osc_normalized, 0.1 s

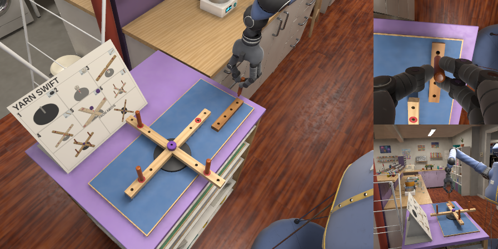R 631 -225 160, 0 0 -100, -100 10 0, 3, tips 0 -14 176, 15 14 178, -15 11 178. Camera 408 523 908, 31 -50 -81, -85 -53 0

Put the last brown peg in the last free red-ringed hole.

[0.005, 0.017, 0.001, 0.000, 0.000, 0.000, 1.00, 0.000, 0.000, 0.000, 0.000, 0.000, 0.000, 0.000, 0.000, 0.000]
